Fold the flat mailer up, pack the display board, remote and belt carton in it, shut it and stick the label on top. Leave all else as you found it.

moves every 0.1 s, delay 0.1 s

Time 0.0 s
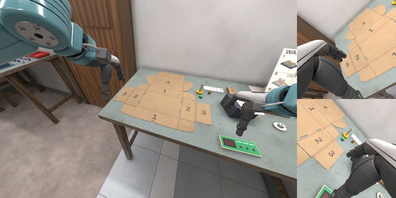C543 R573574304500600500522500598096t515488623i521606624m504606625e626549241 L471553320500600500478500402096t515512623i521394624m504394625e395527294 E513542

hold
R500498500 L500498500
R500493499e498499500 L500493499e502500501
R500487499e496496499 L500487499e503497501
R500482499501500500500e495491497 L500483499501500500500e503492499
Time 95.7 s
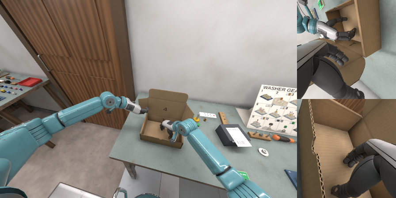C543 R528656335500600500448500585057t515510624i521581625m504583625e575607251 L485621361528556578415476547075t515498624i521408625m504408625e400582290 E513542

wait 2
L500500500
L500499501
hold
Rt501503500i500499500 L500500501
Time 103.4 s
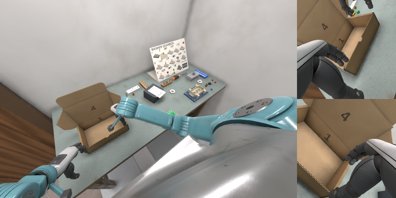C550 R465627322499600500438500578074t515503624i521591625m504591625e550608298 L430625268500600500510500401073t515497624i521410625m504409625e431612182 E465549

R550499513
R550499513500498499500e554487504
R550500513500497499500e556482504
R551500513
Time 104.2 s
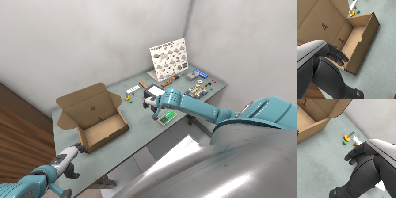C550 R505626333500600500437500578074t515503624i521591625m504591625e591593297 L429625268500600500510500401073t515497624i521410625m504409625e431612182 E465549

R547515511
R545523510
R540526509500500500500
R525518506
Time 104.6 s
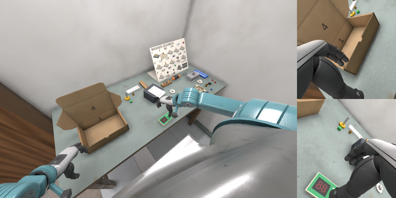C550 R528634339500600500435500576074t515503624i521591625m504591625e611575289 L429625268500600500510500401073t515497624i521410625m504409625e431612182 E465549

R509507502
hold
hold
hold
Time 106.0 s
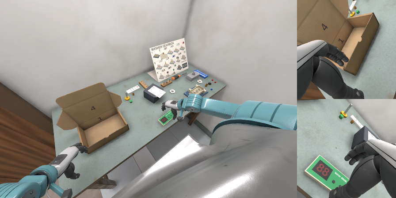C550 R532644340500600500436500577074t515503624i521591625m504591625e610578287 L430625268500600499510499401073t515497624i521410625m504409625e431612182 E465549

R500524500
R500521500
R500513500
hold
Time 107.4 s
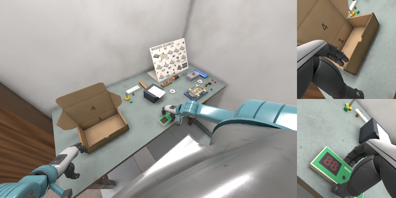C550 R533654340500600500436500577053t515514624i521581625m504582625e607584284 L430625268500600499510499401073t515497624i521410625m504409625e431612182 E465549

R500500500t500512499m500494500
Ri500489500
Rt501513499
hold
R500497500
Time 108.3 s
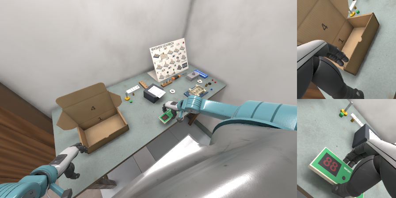C550 R532639340500600500436500577052t515513624i521579626m504580625e611576287 L430625268500600500510500401073t515497624i521410625m504409625e431612182 E465549

R480458495
R465471491500501500500
R454486489500502500500
R450496488
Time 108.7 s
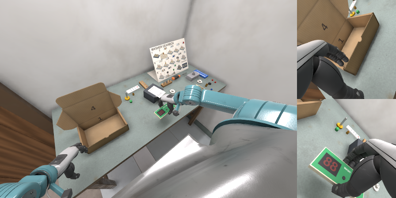C550 R519626336500600500438500578052t515513624i521579626m504580625e605579296 L430625268500600499510499401073t515497624i521410625m504409625e431612182 E465549

R447500488500501501500
R446500487500502501500
R446501487
R447501487500501500500
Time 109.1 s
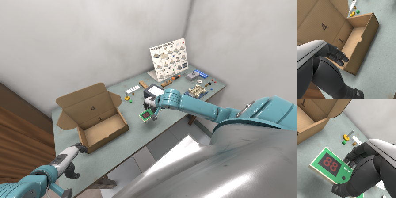C550 R497626331500600500439500580052t515513624i521579626m504580625e581598300 L430625268500600499510499401073t515497624i521410625m504409625e431612182 E465549

R448500487500501500500
R448500487500502500500t502514498i499491498
R448501487
R448502487500501501500
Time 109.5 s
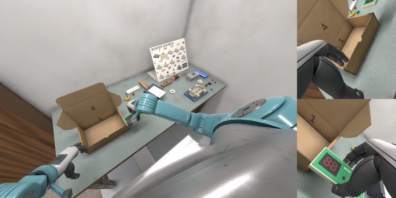C550 R477626326501600500441500581051t515513624i521579625m504580625e562605301 L430625268500600499510499401073t515497624i521410625m504409625e431612182 E465549

R448502487500501501500
R448503488
R448505488
R448507488e454493494
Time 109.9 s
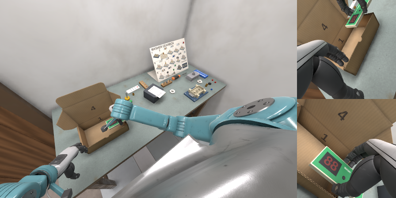C550 R452628320501600500442500581051t516513624i521579625m504580625e534606297 L430625268500600499510499401073t515497624i521410625m504409625e431612182 E465549

R448507489e455490493
R452506490e459488492
R470504493
R490502498
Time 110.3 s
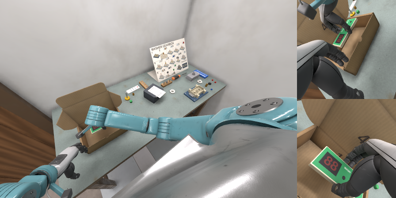C550 R434630315501600500442500581051t516513624i521579625m504580625e520603295 L430625268500600499510499401073t515497624i521410625m504409625e431612182 E465549

hold
hold
R500500500
hold
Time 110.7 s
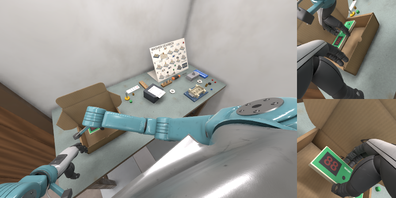C550 R433631315500600500442500581051t516513624i521579625m504580625e518602294 L430625268500600499510499401073t515497624i521410625m504409625e431612182 E465549

R500510500
R500527499
R500540499t500514498i500491499
R501542500
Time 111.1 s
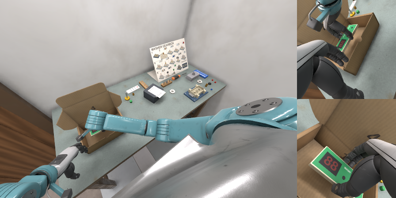C550 R433641315500600500442500581051t516513624i521579625m504580625e520604292 L430625268500600499510499401073t515497624i521410625m504409625e431612182 E465549

R501536500
R500527500
R500516500t500507500i500495500m500498500
R500507500t501500500i499500500m500499500
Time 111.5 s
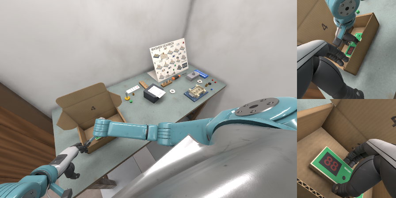C550 R433653315500600500442500581052t515513624i521579625m504580625e521606290 L430625268500600499510499401073t515497624i521410625m504409625e431612182 E465549

R500501500t500499500i500501500m500501500
Rt500499500i500502500m500502500
Rt500498500i500502500m500503500
Rt500498500i500503500m500503500
Rt500492500i500508500m500509500
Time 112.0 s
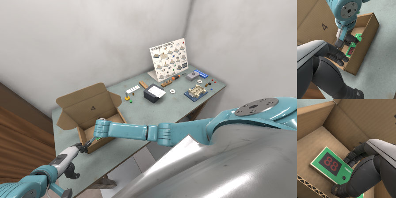C550 R433653315500600500442500581057t515510624i521582625m504582625e521606290 L430625268500600499510499401073t515497624i521410625m504409625e431612182 E465549

Rt500491500i500509500m500513500
Rm500512500
Rt500497500m500508499
hold
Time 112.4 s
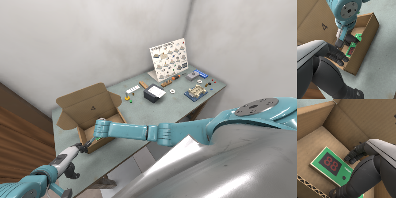C550 R433653315500600500442500581077t515502624i521591625m504596625e521606290 L430625268500600499510499401073t515497624i521410625m504409625e431612182 E465549

Rm500498500
Rm500495501
hold
Rm500497500
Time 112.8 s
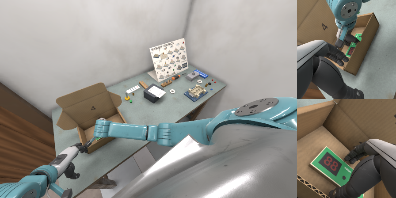C550 R433653315500600500442500581076t515501624i521591625m504593625e521606290 L430625268500600499510500401073t515497624i521410625m504409625e431612182 E465549

Rm500498500
hold
R501489499 L492500494500497500500
R502469497e500498506 L477500486500493500500e500497484
R504453495e499496509 L467500479501490500500
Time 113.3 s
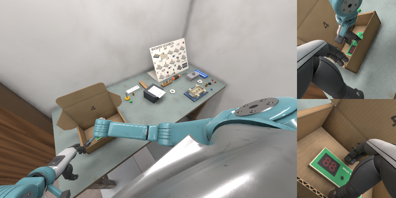C550 R433650315500600500442500581075t515501624i521591625m504592625e521606290 L427625266500600500513500401073t515497624i521410625m504409625e431612181 E465549

R507449495e498496509 L464500477500488500500
R516457500t500505500i500495500m500495500e505498509 L464500477500488500500
R531471507e519502511 L464500478500488500500
R543484513t500505500i500495500m500495500 L465500478500488500500
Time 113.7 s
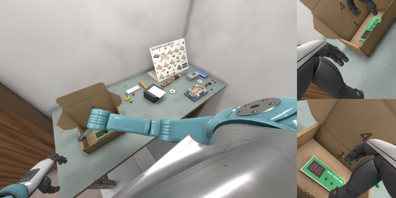C550 R439630314499600500442499581070t515504624i521588625m504589625e522604294 L412625256500600500530500405073t515497624i521410625m504409625e430610171 E465549

R548493515t500504500i500496500m500496500e541504515 L465500478500488501500
R548496518500501499500t500504500e543501517 L472500482500491501500
R547497520500502499500t500504500i500497500e543499513 L486500491
R545497523t500501500i500499500m500499500e542497510 L497500498499499500500
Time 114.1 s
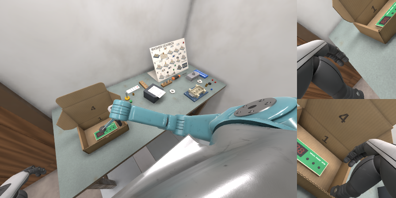C550 R461627322500600500443500582060t515509624i521583625m504584625e543606301 L399625248500600501544501410073t515497624i521410625m504409625e430607164 E465549

R544497526500503500500t500503500i500498500m500498500e542494509
R543497529500504500500t500501500i500501500m500499500
R540497531500504500500i500501500
R533497536500504499500t500499500
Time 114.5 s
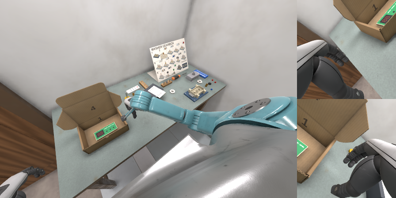C550 R477625333499600500446499584057t515511624i521583625m504583625e557604304 L399625248500600500544500410073t515497624i521410625m504409625e429607164 E465549

R523497543500504499500
R511498548500504500500
R500498550500504500500
R492498550500504500500
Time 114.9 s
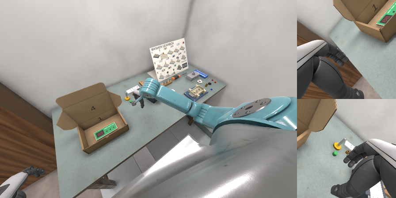C550 R485624351500600500451500587058t515510624i521583625m504583625e565599308 L399625248500600500544500410073t515497624i521410625m504409625e429607164 E465549

R487498550500503500500
R485498549501503500500
R484498549501504500500
R484498549501504500500
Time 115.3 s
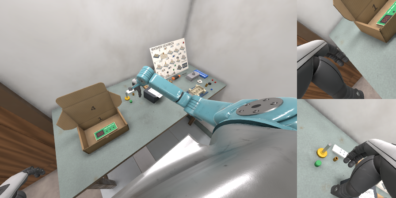C550 R479623375500600499456501590058t515510624i521583625m504583625e551593318 L399625248500600500544500410073t515497624i521410625m504409625e429607164 E465549

R484498549501503500500
R487498537501502500500
R493499517
hold
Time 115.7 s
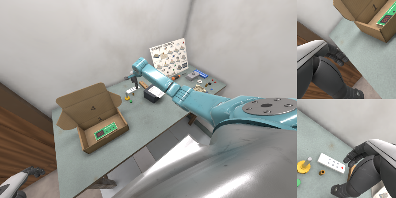C550 R474623390500600499460501591058t515510624i521583625m504583625e540586323 L399625248500600500544500410073t515497624i521410625m504409625e429607164 E465549

hold
R500501500
hold
R500500500 B500497503
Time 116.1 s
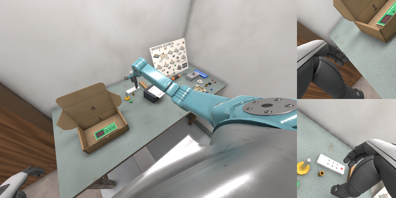C550 R474623391500600500459500591058t515510624i521583625m504583625e540586323 L399625248500600500544500410073t515497624i521410625m504409625e429607164 E465549

B500486510
B500472521
B501459532
B502449539
